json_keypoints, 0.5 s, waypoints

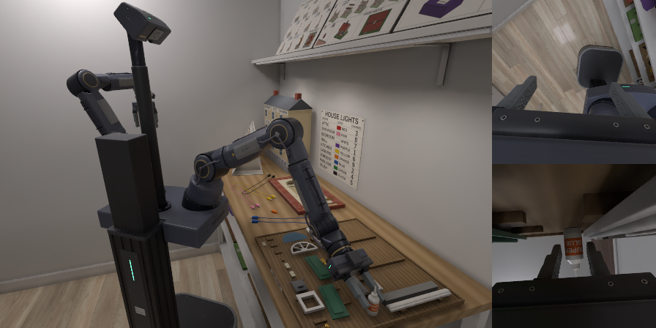R -214 -772 926, -68 -60 -43, 66 -75 0, 37. L 321 310 1231, 0 0 -100, 0 -100 0, 110. Base. Camera -807 -672 1471, 89 34 -32, 34 -94 -3
{"right": {"points": [-132.1, -700.7, 977.0, -232.3, -751.0, 925.5, -194.7, -793.8, 925.7]}, "left": {"points": [321.3, 309.9, 1351.1, 321.2, 245.0, 1231.0, 321.2, 375.0, 1231.2]}, "base": [0.0, 0.0, 0.000]}

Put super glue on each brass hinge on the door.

{"right": {"points": [-132.6, -701.1, 977.2, -229.8, -754.7, 925.7, -198.2, -790.6, 925.6]}, "left": {"points": [321.4, 310.0, 1351.1, 321.2, 245.1, 1231.0, 321.2, 375.1, 1231.2]}, "base": [-0.1, 0.0, 0.000]}
